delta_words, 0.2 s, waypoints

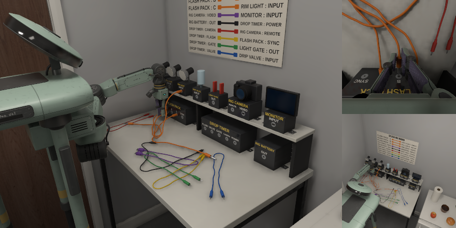R -84 574 1449, 1 100 1, -57 0 82, 12. Base. Camera 630, -2 37 93, 100 6 0

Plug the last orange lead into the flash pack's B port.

R right 4 up 1 away 2 ccw 1 close 12 B500500500
